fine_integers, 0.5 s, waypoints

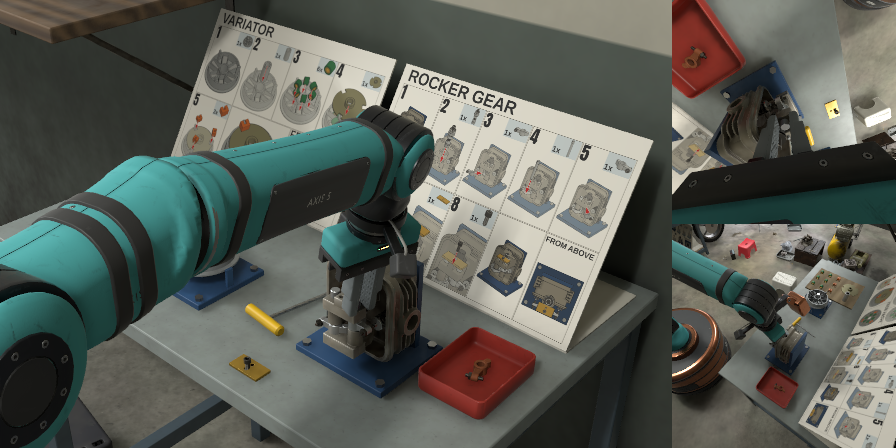R 736 150 118, 6 20 -98, -96 28 0, 16. Camera -2 -428 756, 67 56 -49, 64 -77 0
73608,14971,11833,-17806,23803,1871,1623

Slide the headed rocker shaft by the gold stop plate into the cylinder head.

72388,15461,14337,-16147,24359,1032,1699
